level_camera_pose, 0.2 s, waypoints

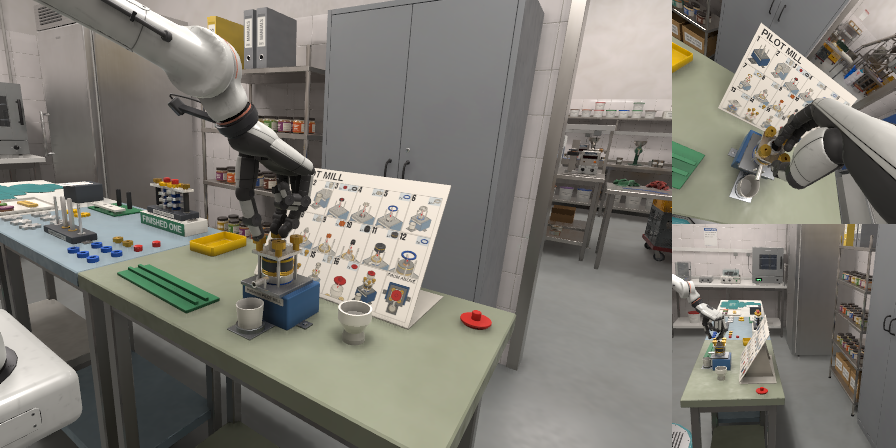R -113 185 679, -1 100 1, 67 0 74, 28, tips 21 42 176, 34 91 178, 9 91 178, -14 57 93, -30 55 85. Base. Camera 371, 1 25 97, 100 -5 0
R472546420499600501567500574028t500500500i500500500m500500500r500500500l500500500 B500500500

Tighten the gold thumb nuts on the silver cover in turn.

R473546419500600500579500561027
